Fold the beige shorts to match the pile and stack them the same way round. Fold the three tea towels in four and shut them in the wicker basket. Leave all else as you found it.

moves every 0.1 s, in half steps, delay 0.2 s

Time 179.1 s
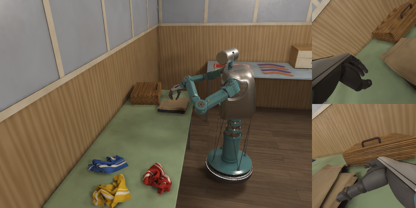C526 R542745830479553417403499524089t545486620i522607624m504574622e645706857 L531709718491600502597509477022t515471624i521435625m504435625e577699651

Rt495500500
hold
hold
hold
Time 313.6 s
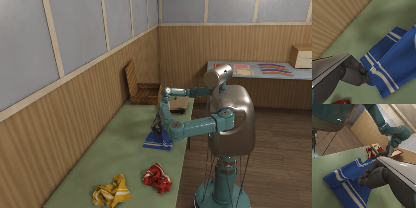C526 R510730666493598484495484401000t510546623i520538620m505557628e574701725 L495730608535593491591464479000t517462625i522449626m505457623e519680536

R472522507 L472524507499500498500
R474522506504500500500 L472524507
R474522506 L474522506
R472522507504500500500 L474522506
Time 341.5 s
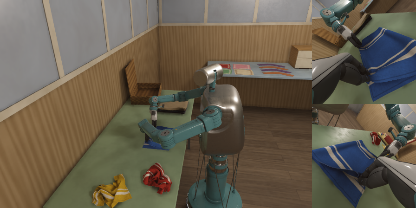C526 R485749665496600501494501400000t512544624i521545624m502550627e550705716 L471748618494600502493502400000t514459625i522448626m505448626e505691533

R488512499498500496500 L488514499497500495500
R488512499 L488516497497500495500
R489512501499500498500 L488514499498498496500
R491510500499500498500 L491512500498498496500
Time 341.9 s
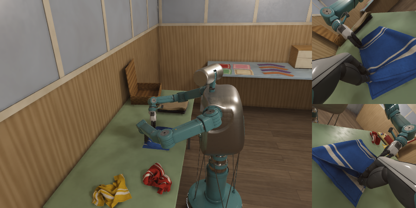C526 R483751665498600500494500400000t512544624i521545624m502550627e548705714 L469751618497600500494500400000t514459625i522448626m505448626e504692535

R493506499 L493508499498500496500
hold
hold
hold
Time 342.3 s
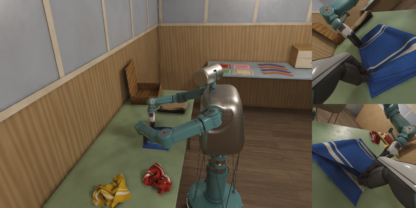C526 R481753665499600500494500400000t512544624i521545624m502551627e546705712 L467753618500600499494499400000t514459625i522448626m505448626e504693538

L499500498
L498500496t505470484i497521489m499509494
L499500494t502492495i498502497m499496498
L498500492t501513500i499485501m499487500
L498500492t501517500i500484499m500485499
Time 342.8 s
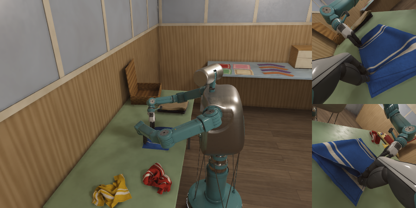C526 R481753665499600500494500400000t512544624i521545624m502551627e546705712 L467753617500600499494499400000t514459624i522448626m504448625e504693538

L499500494t501521501i500482499m500484500
L501500493502500499500t500511500i500492499m500492500
L501500493t500503500
L499498494i500501500
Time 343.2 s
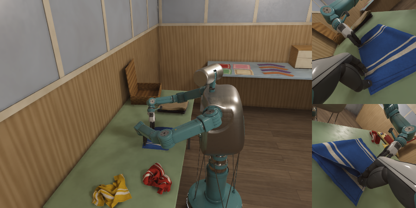C526 R481753665499600500494500400000t512544624i521545624m502551627e546705712 L467753616500600499494499400030t515476624i521431625m504431625e504693536

L498498496m500501500
L499500498i500501500
hold
hold
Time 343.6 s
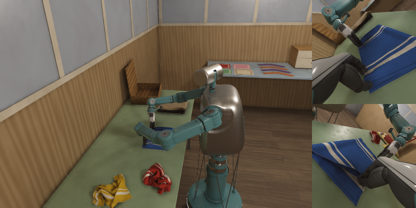C526 R481753665499600500494500400000t512544624i521545624m502551627e546705712 L467753615500600500494500400031t515476624i521430625m504430625e505693535

hold
Rt501502497i499509502m502508499
Rt499484501m502508500
Rt499483501i499509502m501506499
Rt498479502i499509501
Rt497480500i500509501m500499499
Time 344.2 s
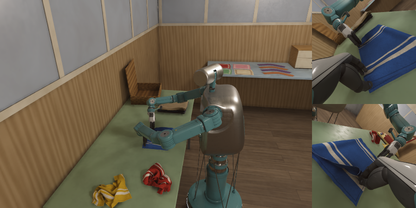C526 R481753665499600500494500400000t512542623i521551625m504556626e546705712 L467753615500600500494500400031t515476624i521431625m504431625e505693535

Ri500509500
Ri500509500
Ri500509500
Ri501510500
